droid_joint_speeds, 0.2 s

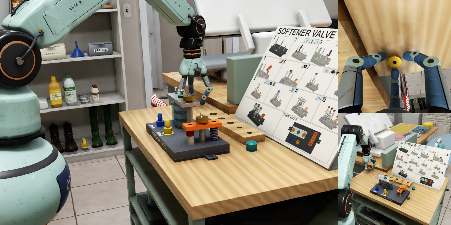R joints -37 49 70 -5 55 -106, 484 379 19, 0 0 -100, -83 55 0, 41, tips 0 -29 146, 25 14 146, -25 15 146. Torso joints 286. Base. Camera 174 -890 340, 16 95 -26, 98 -19 -5

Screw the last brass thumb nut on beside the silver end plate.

[0.00, 0.02, -0.02, 0.00, 0.00, 0.00, 0.71, 0.000, 0.000, 0.000, 0.000, 0.000, 0.000, 0.000, 0.000, 0.000, 0.000, 0.000, 0.000, 0.00]
